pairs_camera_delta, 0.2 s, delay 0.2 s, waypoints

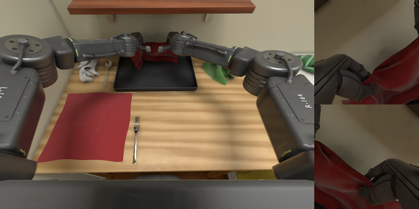R 65 -301 691, -8 11 99, -3 -99 11, 0, tips 17 38 102, 22 50 106, 3 49 105, -11 44 103, -23 44 92. L -82 -299 691, 14 11 98, 1 99 -11, 2, tips 16 -32 105, 20 -48 105, 4 -46 105, -11 -47 103, -23 -44 92. Base. Head 0 57. Camera 1391, 0 -54 -84

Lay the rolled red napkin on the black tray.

R: position x=+1 y=+30 z=+15 rotation rx=-3.9 ry=+0.0 rz=+0.0 thumb thumb_x=+0 thumb_y=+22 thumb_z=-13 index index_x=-5 index_y=-17 index_z=-8 middle middle_x=+1 middle_y=-6 middle_z=-3 ring ring_x=+0 ring_y=-2 ring_z=-1 little little_x=+0 little_y=+1 little_z=+0 | L: position x=+0 y=+30 z=+14 rotation rx=-3.9 ry=+0.0 rz=+0.0 grip=-2 thumb thumb_x=+0 thumb_y=-30 thumb_z=-15 index index_x=-3 index_y=+15 index_z=-7 middle middle_x=+0 middle_y=+6 middle_z=-3 ring ring_x=+2 ring_y=+7 ring_z=-2 little little_x=+0 little_y=-1 little_z=+0 | base forward=+0 left=+0 turn_left=+0.0
